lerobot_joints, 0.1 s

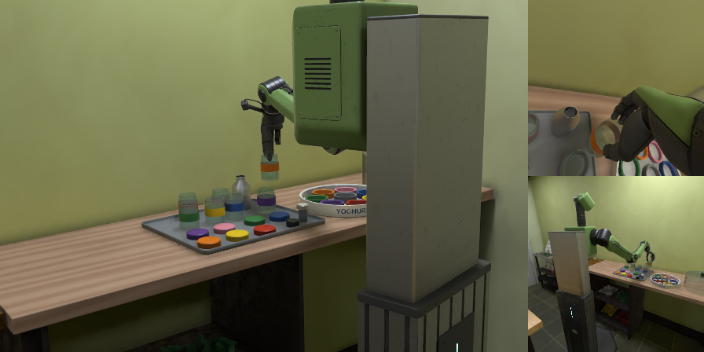R joints 44 26 68 -84 32, 648 -442 173, -2 0 -100, 70 -72 -1, 43, tips 15 17 124, 24 75 125, 6 76 125, -10 42 57. Torso joints 796. Base. Camera -599 920 496, 67 -72 -21, -74 -68 -3
{"j1.pos": 43.9, "j2.pos": 26.3, "j3.pos": 68.2, "j4.pos": -83.6, "j5.pos": 31.9, "grip.pos": 45, "thumb_x.pos": 15.2, "thumb_y.pos": 17.1, "thumb_z.pos": 124.1, "index_x.pos": 24.0, "index_y.pos": 75.4, "index_z.pos": 124.9, "middle_x.pos": 6.2, "middle_y.pos": 75.8, "middle_z.pos": 125.1, "ring_x.pos": -10.2, "ring_y.pos": 42.3, "ring_z.pos": 56.6, "t1.pos": 796.4, "forward.pos": 0.0, "left.pos": 0.0, "turn_left.pos": 0.0}

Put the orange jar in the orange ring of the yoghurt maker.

{"j1.pos": 44.2, "j2.pos": 30.6, "j3.pos": 64.3, "j4.pos": -82.8, "j5.pos": 37.1, "grip.pos": 30, "thumb_x.pos": 16.8, "thumb_y.pos": 38.6, "thumb_z.pos": 119.5, "index_x.pos": 22.8, "index_y.pos": 64.8, "index_z.pos": 123.0, "middle_x.pos": 6.0, "middle_y.pos": 64.7, "middle_z.pos": 122.1, "ring_x.pos": -10.2, "ring_y.pos": 42.3, "ring_z.pos": 56.6, "t1.pos": 796.4, "forward.pos": 0.0, "left.pos": 0.0, "turn_left.pos": 0.0}
